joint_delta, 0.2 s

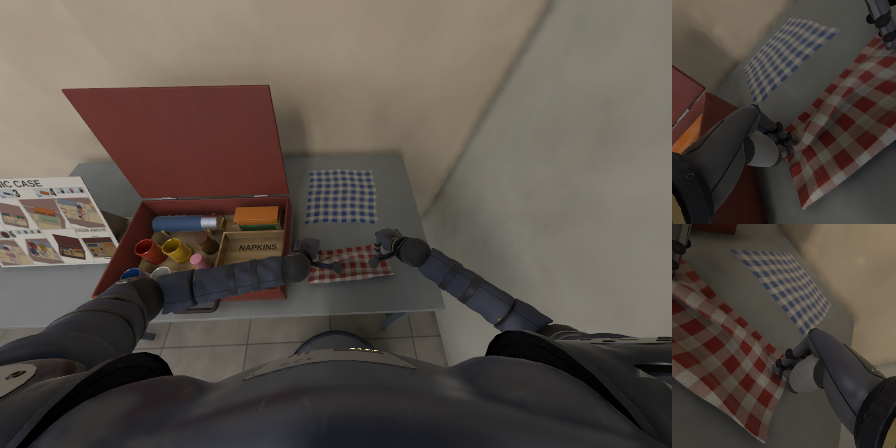R joints 6 38 -42 105 10 -52 36, 442 -175 17, 0 0 -100, 97 26 0, 0, tips 16 45 122, 24 46 124, 5 49 126, -10 43 56, -22 42 51. L joints 34 30 -85 103 0 -67 79, 422 53 17, 0 0 -100, -99 15 0, 0, tips 16 -42 124, 25 -50 126, 6 -46 125, -10 -43 56, -22 -42 51. Torso joints 830. Base. Head -3 58. Camera 118 -3 727, 53 -3 -85, -5 -100 0

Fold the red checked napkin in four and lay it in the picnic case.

R500500500499500501500500t504526486i493486493m499484489r500500500l500500500 L500500500500499500500500t504466482i493518491m498514491r500500500l501501500 B500500500 E500499
